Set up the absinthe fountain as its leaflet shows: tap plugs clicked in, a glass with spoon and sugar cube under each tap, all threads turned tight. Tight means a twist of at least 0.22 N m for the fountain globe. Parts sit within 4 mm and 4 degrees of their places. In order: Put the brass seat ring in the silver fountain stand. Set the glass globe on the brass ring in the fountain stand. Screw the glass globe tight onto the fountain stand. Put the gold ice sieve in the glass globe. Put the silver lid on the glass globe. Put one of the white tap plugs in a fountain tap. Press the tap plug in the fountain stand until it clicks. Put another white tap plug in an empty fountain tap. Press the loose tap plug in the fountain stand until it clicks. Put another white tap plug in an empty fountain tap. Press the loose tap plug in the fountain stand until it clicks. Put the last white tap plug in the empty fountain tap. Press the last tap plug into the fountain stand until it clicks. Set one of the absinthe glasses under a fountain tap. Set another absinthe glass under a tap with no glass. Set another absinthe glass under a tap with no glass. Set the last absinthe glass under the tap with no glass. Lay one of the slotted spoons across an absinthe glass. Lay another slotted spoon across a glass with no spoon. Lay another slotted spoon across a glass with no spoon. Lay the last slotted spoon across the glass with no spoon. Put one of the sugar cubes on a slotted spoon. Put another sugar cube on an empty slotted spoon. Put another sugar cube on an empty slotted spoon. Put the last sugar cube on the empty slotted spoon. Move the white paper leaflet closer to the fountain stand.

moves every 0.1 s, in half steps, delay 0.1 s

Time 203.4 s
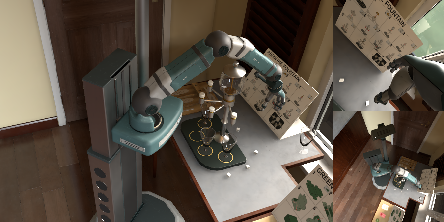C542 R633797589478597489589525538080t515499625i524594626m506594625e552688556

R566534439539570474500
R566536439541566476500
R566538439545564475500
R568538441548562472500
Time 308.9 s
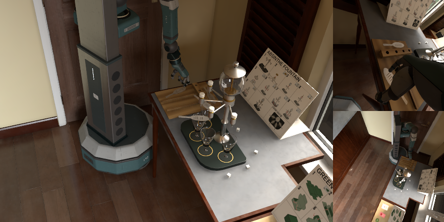C542 R528838691479597514580525445042t515507621i515584618m506543574e500694706

R501468496500502500500i500496493
R499474494t500506492i500497497
R498484488497504496500t500501499i500500499
R498494484495506491500t500508499i501492497m500500498
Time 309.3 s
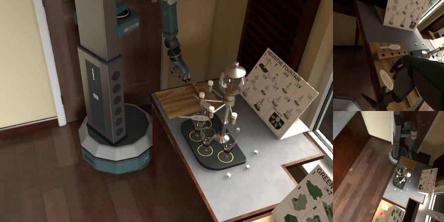C542 R528832690480597514579525444029t516516607i516577608m506543574e497689707

R497504480494508489500t500503499i500497499m500501500
R492512477492510487500t501508497i501493498m500500498
R492518473489512481500t500497499i499504501m500500501
R490522471489514479500
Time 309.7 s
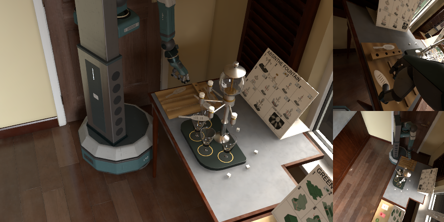C542 R528833685490599510577514438020t516522606i517571606m506544573e496690705

R490520473489512483500
R492516477492510487500t500498500
R496510486495506493500
R497504494497502496500
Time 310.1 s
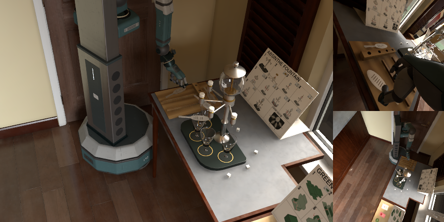C542 R527837680502600504573501431027t516518606i516576607m506543574e497696699

hold
hold
R500510500
R500522502
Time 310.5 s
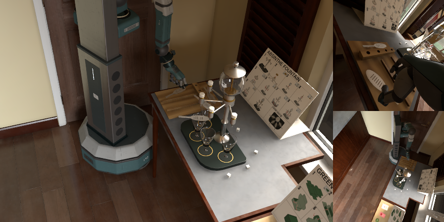C542 R527838679503600503572500431027t516518606i516576607m506543574e497697699

R500530502500498500500
R500534502
R500530500
R500524500
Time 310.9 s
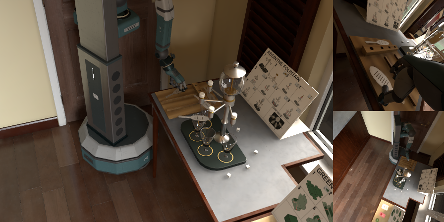C542 R527844680503600503573500431027t516518606i516576607m506543574e499703697

R500518500
R500512500
R500510500
R500506500
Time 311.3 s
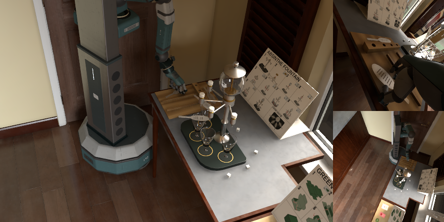C542 R527848680503600503573500431027t516518606i516576607m506543574e501707696

R500504500
hold
hold
Rt501504500i501495500
hold
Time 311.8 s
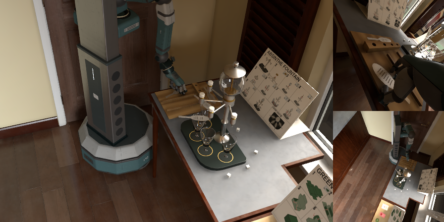C542 R527849680503600503573500431027t516518606i516576607m506543574e501708696

Rt501504500
Rt500503500i500496500
Ri500496500
R500500500t500499501i500496501
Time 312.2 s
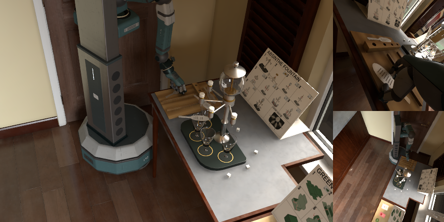C542 R527849680503600503573500431019t517522606i517570607m506543574e501708696

Rt500496501i501496501
Rt500502499i500498499m500500499
Rt500504499m500500498
Rt500506499i500498499m500500497
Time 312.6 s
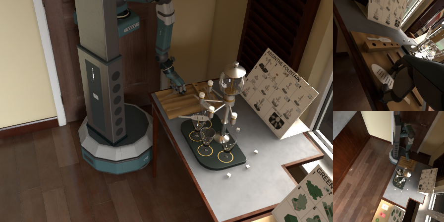C542 R527849680503600503573500431018t516522606i517567607m506543574e501708696

Ri501496499m500500497
Rt501504499i501494499m500500497
Rt501505498i501494498m500500497
Rt501506498i501493498m500500497
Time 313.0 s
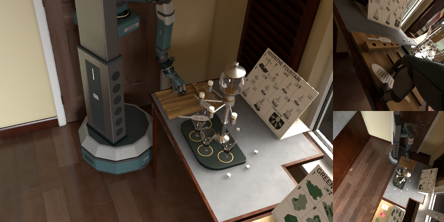C542 R527849680503600503573500431017t517523607i517568608m506544570e501708696

hold
Rt501507497i501492497m500500497
hold
Rt501508497i502491496m500501498
hold
Rt501509497i502490496m500501498
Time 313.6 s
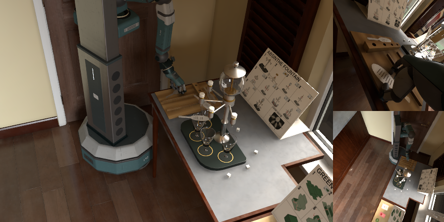C542 R527849680503600503573500431017t517524607i517568608m506544566e501708696

R500500500
R500496500
R500492500
R500488500
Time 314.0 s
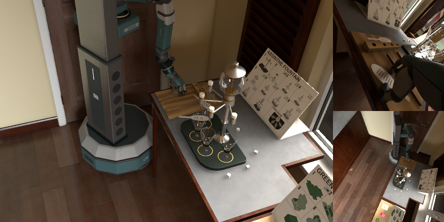C542 R527848680503600503573500431018t516524607i518568608m506545564e501708696

R500484500
R500480500
R500478498500500500500
R503478491
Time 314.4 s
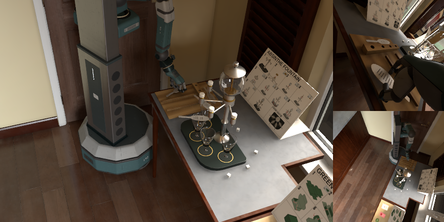C542 R527845680503600503573500431018t516524607i518568608m506545564e500704697

R504482483500502500500
R504486473500504500500
R505492465500506500500
R506498461500506500500
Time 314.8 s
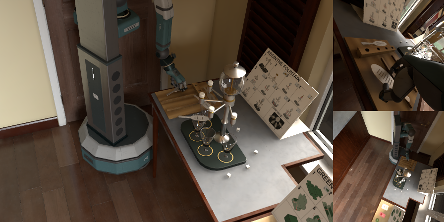C542 R527841676503600503572500430018t516524607i518568608m506545564e497701697

R506502459500506500500
R504506461500506500500
R503510469500504500500
R501514480500504500500
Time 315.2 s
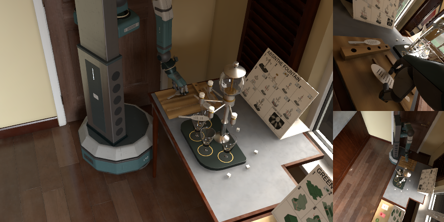C542 R529841668503600503568500427018t516524607i518568608m506545564e496702694

R500514488
R501512494
R500510498
R500508500
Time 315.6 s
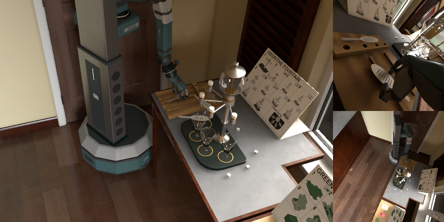C542 R529845665503600503567500426018t516524607i518568608m506545564e496705692

R500506500
R500504500
hold
hold
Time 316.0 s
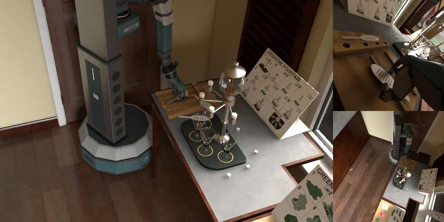C542 R529846664503600503567500426018t516524607i518568608m506545564e496706691

Rt501507497i501493497m500500499
Rt500503499i500497499
Rt500499500i500501500m500500501
Rt500496500i500503500m500500501
Rt499494500i499506500
Ri499507500m500499504
